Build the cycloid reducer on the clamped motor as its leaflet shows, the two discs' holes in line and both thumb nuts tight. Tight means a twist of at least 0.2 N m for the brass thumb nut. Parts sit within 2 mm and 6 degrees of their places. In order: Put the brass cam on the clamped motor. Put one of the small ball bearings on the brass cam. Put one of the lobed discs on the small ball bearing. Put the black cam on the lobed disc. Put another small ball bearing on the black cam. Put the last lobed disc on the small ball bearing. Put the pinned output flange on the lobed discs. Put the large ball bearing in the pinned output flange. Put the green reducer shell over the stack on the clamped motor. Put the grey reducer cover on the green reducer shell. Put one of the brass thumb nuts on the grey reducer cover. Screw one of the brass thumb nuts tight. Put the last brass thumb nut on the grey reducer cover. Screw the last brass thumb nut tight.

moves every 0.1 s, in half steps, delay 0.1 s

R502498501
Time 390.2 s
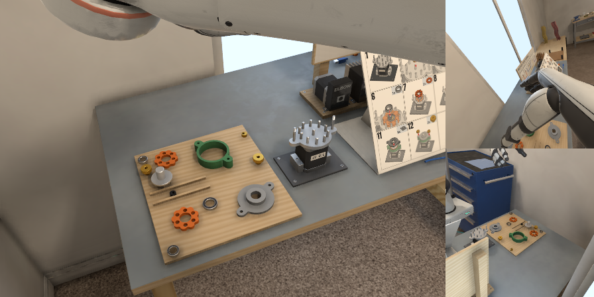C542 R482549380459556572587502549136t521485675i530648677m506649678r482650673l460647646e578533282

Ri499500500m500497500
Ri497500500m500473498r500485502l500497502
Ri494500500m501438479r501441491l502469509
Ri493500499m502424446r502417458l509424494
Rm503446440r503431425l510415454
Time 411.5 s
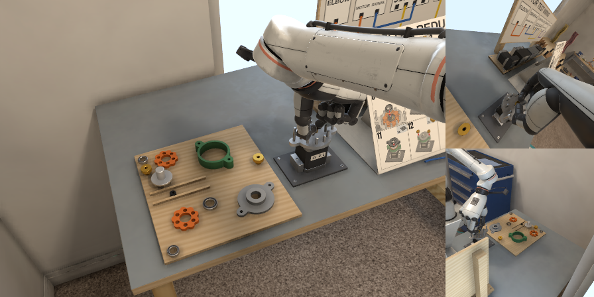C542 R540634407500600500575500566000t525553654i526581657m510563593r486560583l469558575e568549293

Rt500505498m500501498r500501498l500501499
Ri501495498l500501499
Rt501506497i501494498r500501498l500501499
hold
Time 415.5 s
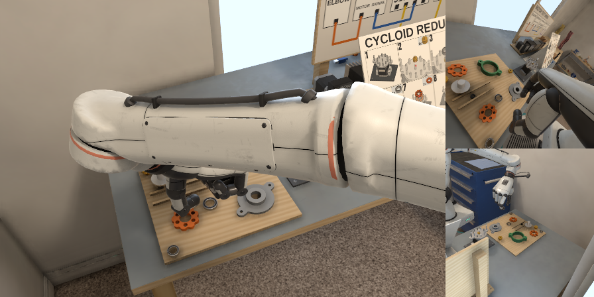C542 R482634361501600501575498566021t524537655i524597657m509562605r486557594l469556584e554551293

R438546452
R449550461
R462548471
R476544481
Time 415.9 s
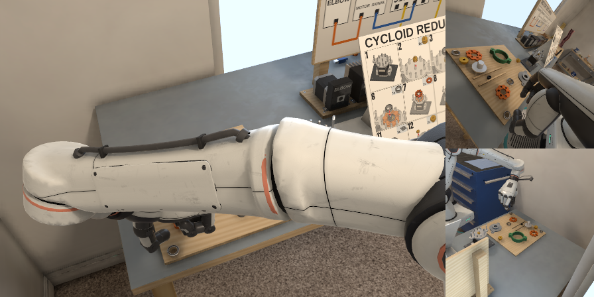C542 R469645351502600501575498566021t524537655i524597657m509562605r486557594l469556584e543554293

R486540487
R495528496498498504500
R501518498
R503506499
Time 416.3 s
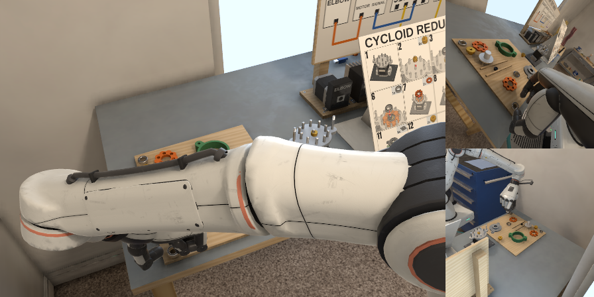C542 R466653349501600500575499566021t524537655i524597657m509562605r486557594l469556584e539556294

hold
hold
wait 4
R502502501t501505500i501495500
R502508501
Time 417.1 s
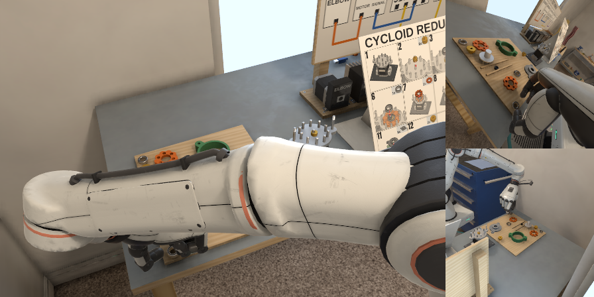C542 R466653348500600500575500566021t524537655i524597657m509562605r486557594l469556584e539556294

R504514502t500503499i500498499
R503516499t500509497i501492497m500500497r500501497l501500498
R503512499t500501500i500499500m500500501r500500501l501500501
R502506501t500504498i501493498m500500499r500500499l501500499
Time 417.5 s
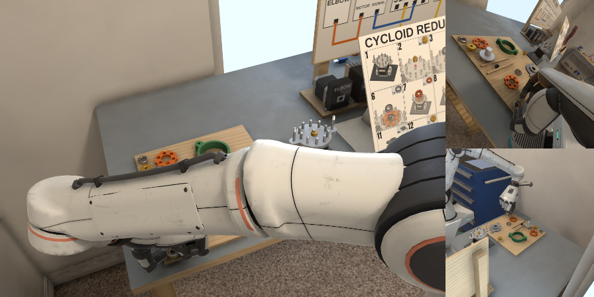C542 R466656349500600500575500566012t524543654i525592656m509562604r486557593l470556584e538557294

R502502501t500496501i500503501m499500502r500500502l500500501
hold
Rt500497502
Ri499501501
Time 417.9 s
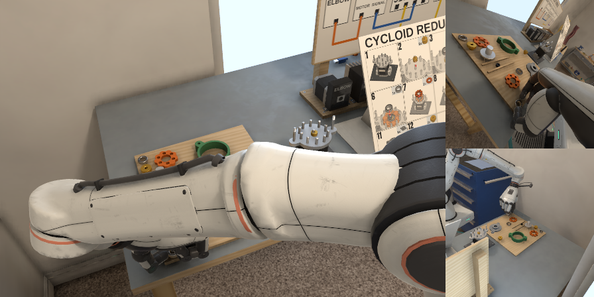C542 R466657349500600500575500566012t525543654i525591656m509561605r486557594l470556584e538557294

hold
hold
Rt500506500i501495500
hold
Ri501495500
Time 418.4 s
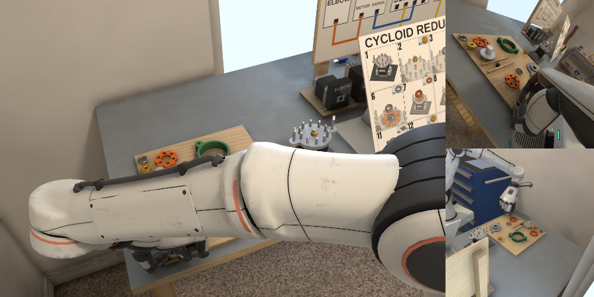C542 R466657349500600500575500566009t525545655i525590657m508561605r486557594l470556584e538557294

Ri500495500
Rt500501500i500495500
Rt500497500i500499500
Rt500500498i500498498m500501499r500500499
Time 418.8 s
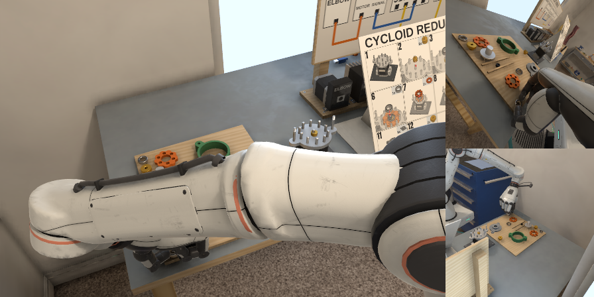C542 R466657349500600500575500566005t524547655i525585657m508561605r486557594l470556584e538557294

Rt500502498i500497498m501500496r500500496l501500497
Rt500504498i500495498m501500495l501500496
Rt501505499m500500495r500500496
Ri501495498m500500495r500500496l500501496
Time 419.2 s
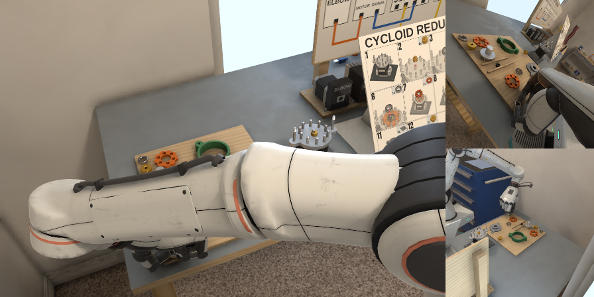C542 R466657349500600500575500566005t524546654i525584656m509561601r486557590l470556581e538557294

Rt501506498i501494498m500500496r500500496
Rt500507497i501493497m500500496r500501496l501501497
R502496501m500500496r499501496l501501497
R504486502m500500496r499501496l500501497
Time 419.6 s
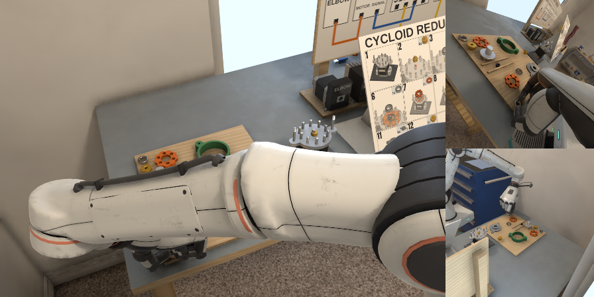C542 R466657349500600500575500566005t524546655i525584657m509562595r486557585l470557577e538557294

R507472503t501507497m500501496r499501496l500501497
R512460507
R523450517m500502498r500502498l500501498
R537442526
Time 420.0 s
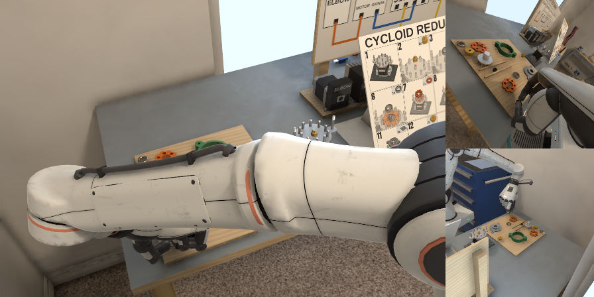C542 R468651350500600500575500566006t525546655i525584657m509563590r486558581l469558574e540556294

R549438538500496500500
R560440547500494500500m500500499r499502499
R570444554501492498500
R574450556501490498500
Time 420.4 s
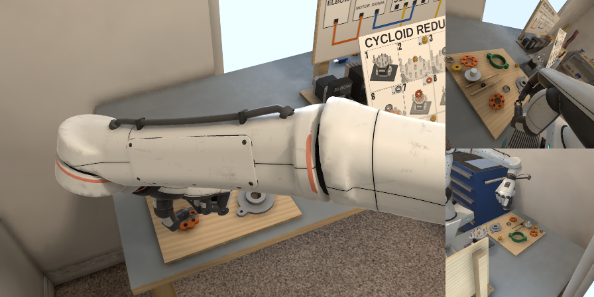C542 R479638359499600499572501569006t525546655i525584657m509564589r486560580l469559573e551552293

R575454558501488498500
R575458558503486499500
R577464559503484499500
R581468561503480499500
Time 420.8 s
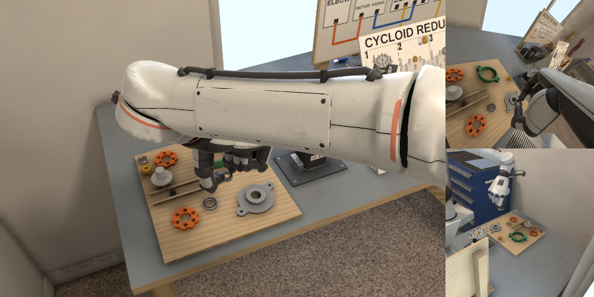C542 R495628372499600499565501576006t525546655i525584657m509564589r485561580l469559573e563549289

R582470563503476497500
R578474562503474497500
R581478565503468499500
R584484564503464499500
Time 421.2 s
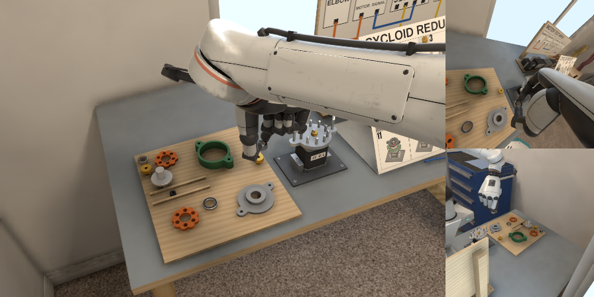C542 R512622386500600499549501587006t525546655i525584657m509564589r485561580l469559573e573548284

R582490563503458499500
R580498562503450499500
R571504557504448500500
R558510542504452500500
